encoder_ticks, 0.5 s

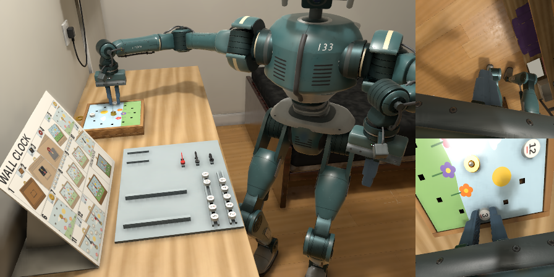R joints 114 112 -108 80 -100 93 -68, 208 -698 55, 0 -1 -100, 60 -80 1, 18. L joints 96 59 -86 111 96 -97 -132, 421 260 148, -1 0 -100, -8 -100 0, 0. Torso joints 321. Base. Camera 1197 288 690, -74 -43 -52, -48 87 -3
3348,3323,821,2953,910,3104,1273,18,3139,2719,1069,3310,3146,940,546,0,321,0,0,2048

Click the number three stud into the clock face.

3345,3321,803,2948,915,3084,1272,0,3139,2716,1069,3309,3146,939,547,0,321,0,0,2048
